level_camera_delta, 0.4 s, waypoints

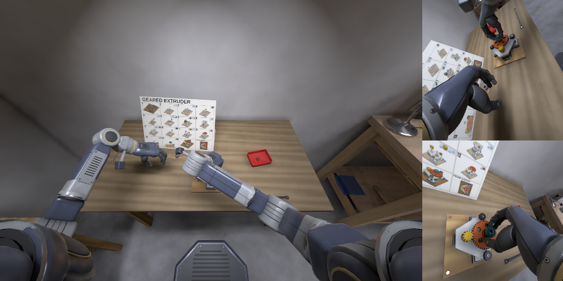R -1 630 356, 0 100 0, 56 0 83, 28, tips 15 26 124, 24 69 125, 7 69 125, -10 43 56, -22 42 51. L -258 606 366, 0 100 0, -94 0 -35, 39, tips 15 -20 124, 24 -74 125, 6 -73 125, -10 -40 66, -22 -39 60. Base. Head 0 50. Camera 733, 0 77 64, 100 0 0

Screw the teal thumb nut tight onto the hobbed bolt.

R501498501500407500507t500496500i500503500m500503500r500498506l500499504 L501500500500500500501t500500499m500500500r500500500l501500499 B500500500
